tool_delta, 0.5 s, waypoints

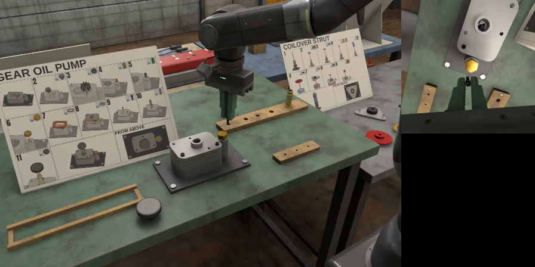R 58 421 748, -1 100 0, -79 -1 61, 9. Camera 1401, -1 54 84, 100 3 0

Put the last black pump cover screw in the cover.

R559560498499501406491
